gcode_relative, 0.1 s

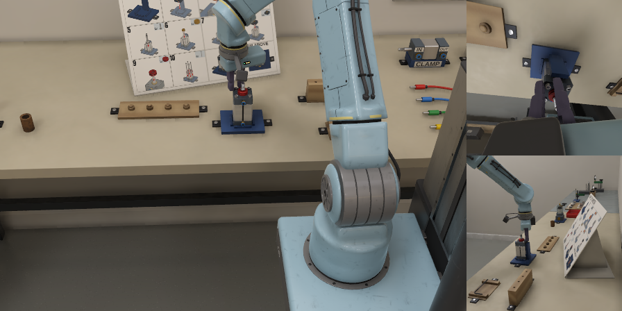R 260 -470 109, 0 -1 -100, -93 -37 0, 14. Camera 323 706 901, -4 -75 -66, -100 5 1

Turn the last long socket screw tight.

G91 G1 X0.4 Y0.7 Z0.2 A0.0 B0.0 C13.0 S22.0
